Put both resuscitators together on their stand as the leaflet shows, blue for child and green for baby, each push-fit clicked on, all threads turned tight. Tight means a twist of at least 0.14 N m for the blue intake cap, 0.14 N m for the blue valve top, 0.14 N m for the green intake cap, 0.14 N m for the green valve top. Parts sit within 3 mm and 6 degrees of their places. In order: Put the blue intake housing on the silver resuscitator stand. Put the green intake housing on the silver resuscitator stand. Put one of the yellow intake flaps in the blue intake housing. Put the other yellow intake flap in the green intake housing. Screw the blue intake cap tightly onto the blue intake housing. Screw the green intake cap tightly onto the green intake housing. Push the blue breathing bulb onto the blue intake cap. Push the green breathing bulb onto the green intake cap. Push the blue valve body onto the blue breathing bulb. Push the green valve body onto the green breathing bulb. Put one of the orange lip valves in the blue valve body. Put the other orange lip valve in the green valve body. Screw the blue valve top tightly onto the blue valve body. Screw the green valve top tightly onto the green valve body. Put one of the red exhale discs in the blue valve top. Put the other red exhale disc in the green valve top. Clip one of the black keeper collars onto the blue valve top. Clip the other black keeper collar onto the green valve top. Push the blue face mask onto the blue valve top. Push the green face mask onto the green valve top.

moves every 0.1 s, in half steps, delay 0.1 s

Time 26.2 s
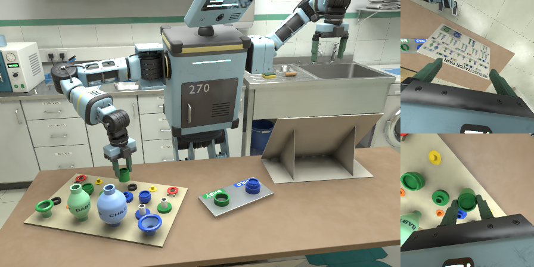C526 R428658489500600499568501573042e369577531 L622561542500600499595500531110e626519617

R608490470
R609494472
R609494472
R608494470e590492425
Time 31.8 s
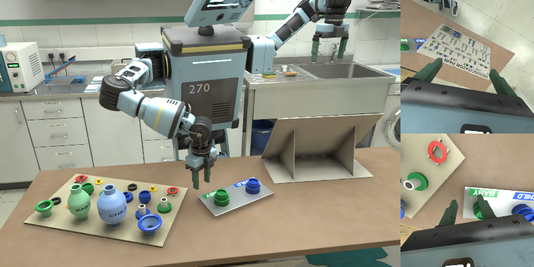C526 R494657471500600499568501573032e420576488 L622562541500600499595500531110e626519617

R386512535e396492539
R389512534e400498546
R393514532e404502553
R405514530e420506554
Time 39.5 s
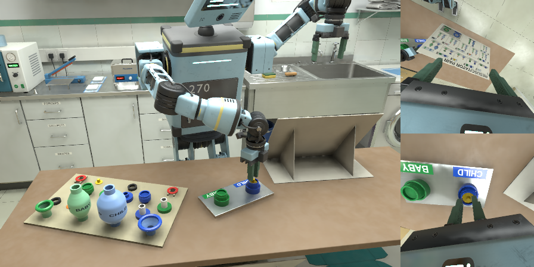C526 R547656480500600499568501573022e473582490 L622561541500600499595500531110e626519617

R394496508e401478472
R378500510500500500505e384482478
R371506511e377488488
R369504512e376488498
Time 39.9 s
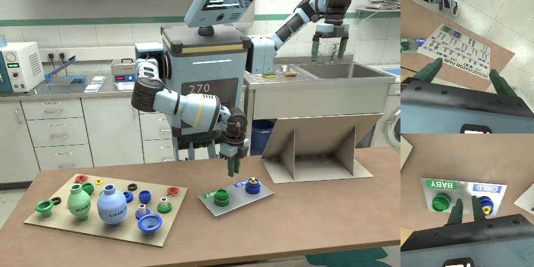C526 R522655483500600499568501573027e446576484 L622561541500600499595500531110e626519617

R368506513e376490507
R368504513e375492518
R369502510e376492529
R369504510e378494542
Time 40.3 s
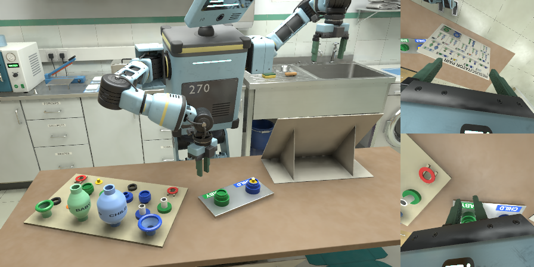C526 R494656486500600499568501573027e418574489 L622561541500600499595500531110e626519617

R369508512e379498552
R371504511e379498566
R369506512e383502579
R369506512e389502592
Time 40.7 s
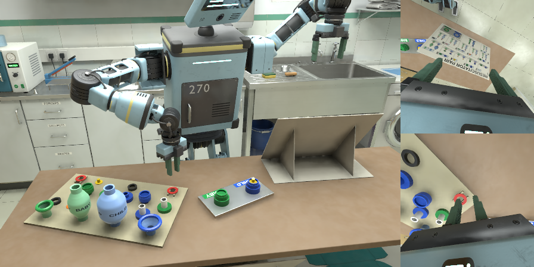C526 R466657489501600499568500573027e392574503 L622562541500600499595500531110e626519617

R367506511
R368508513501500502500
R369508512
R371508511
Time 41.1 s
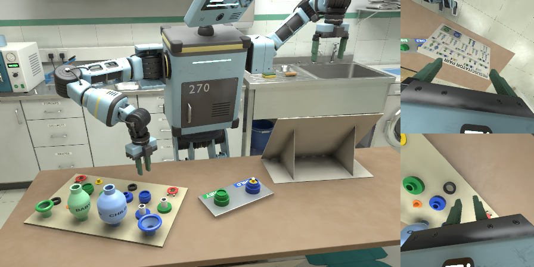C526 R437658492500600499568500574027e371576528 L622562541500600499595500531110e626519617

R371510511
R374512512e458514613
R388512509
R405512508
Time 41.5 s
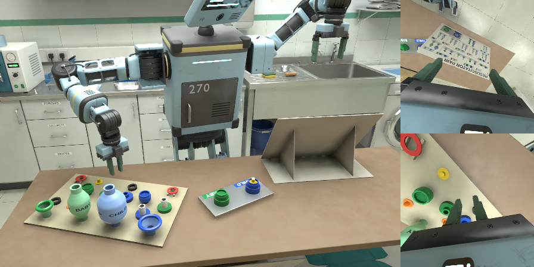C526 R410661495500600499568500573027e362579552 L622562541500600500595500531110e626519617

R431514506
R455518505
R479514502
R491508500
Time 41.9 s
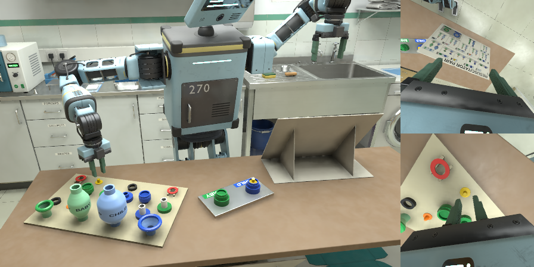C526 R398663496500600499568500573027e362578558 L622561542500600499595500531110e626519617

R499504498
R502502499
hold
R500500500
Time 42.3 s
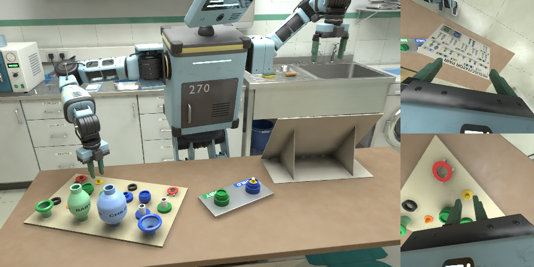C526 R397665496500600499568501573027e362578557 L622561541500600499595500531110e626519617

hold
hold
R500512500
R500524500
R500526500
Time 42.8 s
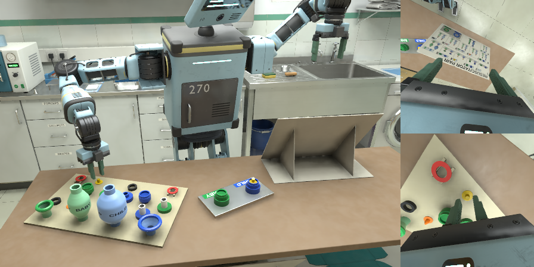C526 R397667496500600499568501573027e362578556 L622561542500600499595500531110e626519617

R500522500502500499500
R500514500
R500508500
hold
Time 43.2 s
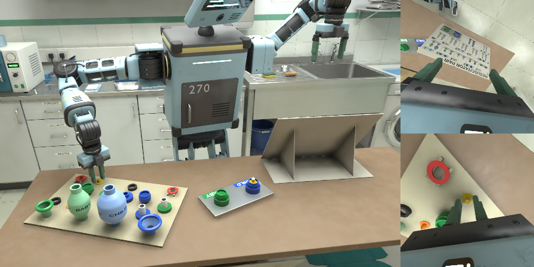C526 R397670496500600500568500573027e362578554 L622561541500600500595500531110e626519617

hold
hold
R500500500500500500482
hold
hold
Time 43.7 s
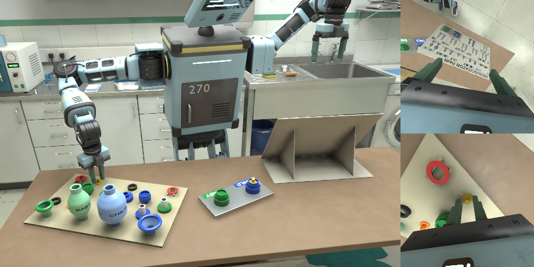C526 R397671496500600500568500573012e362578554 L622561541500600499595500531110e626519617

hold
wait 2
R504480500e497504513
R514460497e499506512
R543458487e501500488
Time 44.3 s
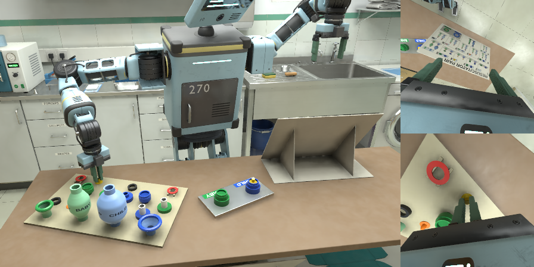C526 R397668496500600500568500573011e362579556 L622561541500600499595500531110e626519617

R571472482e511498450
R598482473
R609494472
R614498469
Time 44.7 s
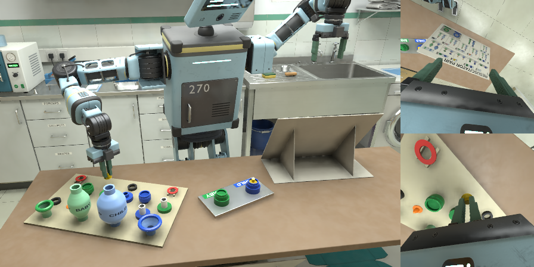C526 R414662492500600500568500573011e366578540 L622562541500600500595500532110e626519617

R613500472
R613500472e565488389
R613498472
R613496470
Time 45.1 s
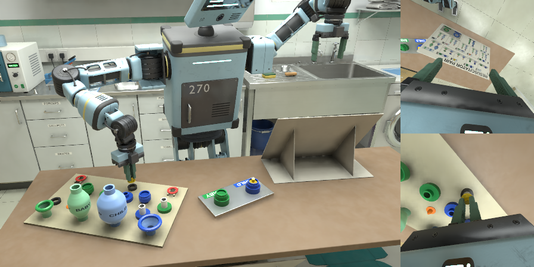C526 R438662485500600500568500573011e379575516 L622561541500600500595500531110e626519617

R613496472
R615492471
R613490470e597492431
R613488470e601490438
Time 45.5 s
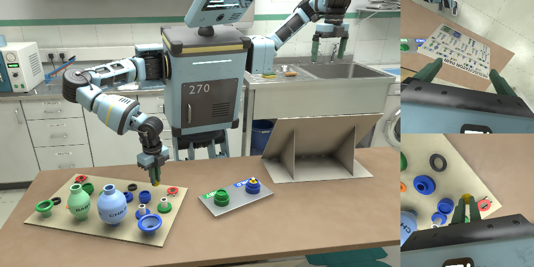C526 R463661478500600500568500573011e399574498 L622561541500600500595500531110e626519617

R613484470
R612486473
R613480470
R613482472
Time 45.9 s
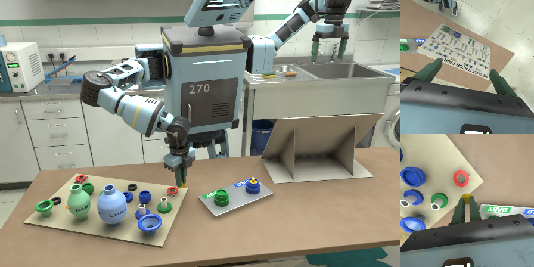C526 R487657472500600500568500573011e421574488 L622561541500600500595500531110e626519617

R610484474e604498479
R599488475e597498487
R585494477
R562506485
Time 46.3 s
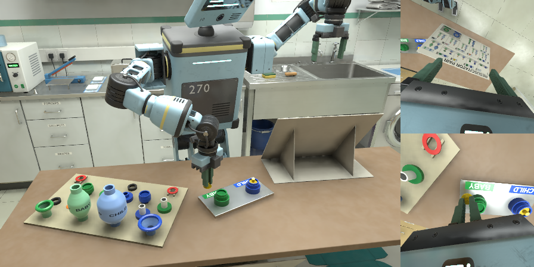C526 R510654466500600500568500573011e442575484 L622562541500600500595500531110e626519617

R539514489
R521512492
R507508496
R500504500
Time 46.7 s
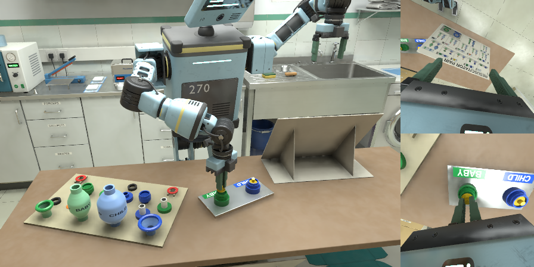C526 R517657463500600500568500573011e448577484 L622562541500600500595500531110e626519617

hold
hold
hold
R500504500
R500508500
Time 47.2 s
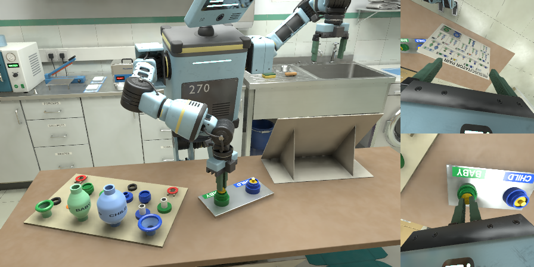C526 R517657464500600500568500573011e448578485 L622561541500600499595500531110e626519617

R498510501
R500510500
R500510500
R500510500
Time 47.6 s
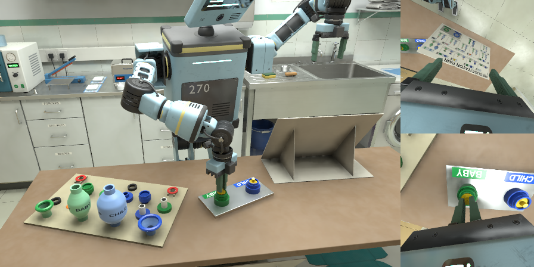C526 R517659464500600500568500573011e448579485 L622561541500600499595500531110e626519617

R500508500
R500506500
hold
hold
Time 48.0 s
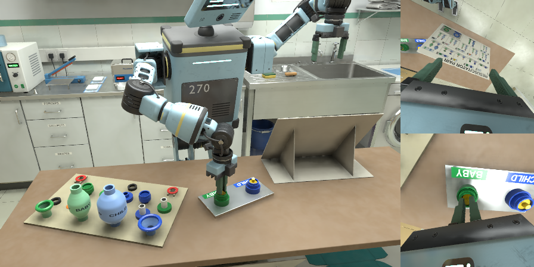C526 R517660464500600500568500573011e448579485 L622561542500600499595500531110e626519617

R500502500500500500511
hold
hold
hold
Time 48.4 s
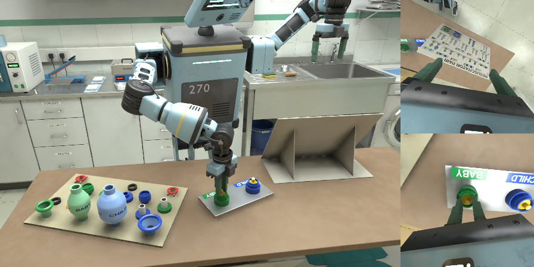C526 R517661464500600500568500573022e448580485 L622561541500600500595500531110e626519617

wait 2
R498480501500498500500
R489462501500494500500
R464466500500482500500e462472499
R435484504500468500500e437478500
